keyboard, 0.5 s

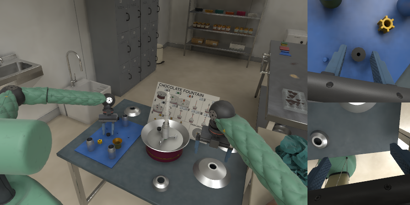R 252 612 579, 0 100 0, 93 0 -36, 110. L -265 856 973, 1 87 -50, -100 0 -2, 45. Base. Camera 885, 2 54 84, 100 -3 0

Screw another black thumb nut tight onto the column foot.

L> a1 f3 x40
